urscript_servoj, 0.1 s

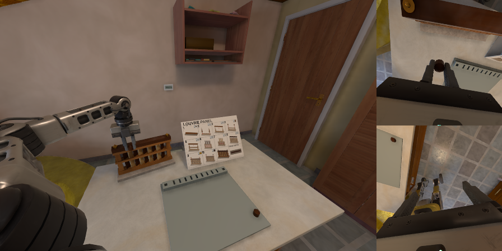R joints 123 58 -87 119 -59 107 -113, 320 -220 411, 0 0 -100, 0 -100 0, 110. L joints 107 95 -102 86 -91 95 52, 325 582 241, 0 -1 -100, 87 -49 0, 23. Torso joints 477. Base. Head 39 25. Camera 112 58 583, 70 57 -42, 63 -78 0
servoj([2.1392, 1.0110, -1.5205, 2.0853, -1.0276, 1.8661, -1.9762]) # right
rq_move(0) # right
servoj([1.8753, 1.6595, -1.7830, 1.5051, -1.5965, 1.6638, 0.9062]) # left
rq_move(201) # left
set_torso([0.477])
set_base([0.000, 0.000, 0.0000])
set_head([0.6807, 0.4349])

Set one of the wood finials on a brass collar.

servoj([1.8779, 1.6248, -1.7218, 1.2928, -1.6301, 1.7191, 0.7527]) # left
rq_move(212) # left
set_base([0.000, 0.000, -0.0002])
